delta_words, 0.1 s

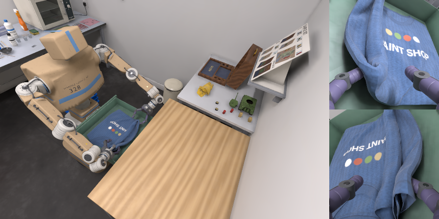R -240 1037 563, 14 53 84, 75 49 -44, 56, tips 0 -37 146, 0 36 147. L -112 1038 784, -66 53 -53, -75 -50 44, 56, tips 0 36 146, 0 -36 146. Base. Camera 1795, 8 75 66, 99 -10 0

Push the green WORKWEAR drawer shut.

R up 9 near 15 tipnear 1 tipright 2 close 1t500500500i500500500 L right 13 up 9 away 7 tipnear 2 tipright 3 close 1t500501500i500500500 B500500500
